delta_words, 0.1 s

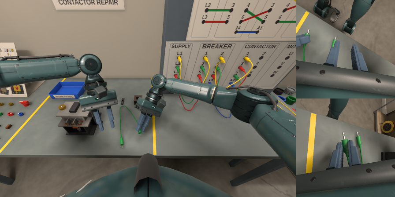R -33 438 274, -40 68 -62, -76 -62 -19, 12. L -147 363 239, 15 87 -47, -95 -1 -32, 26. Base. Head 0 44. Camera 494, 0 69 72, 100 0 0

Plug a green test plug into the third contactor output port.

R right 3 away 2 tipnear 1 tipleft 3 close 12 L right 22 down 51 near 1 tipaway 0 B500500500
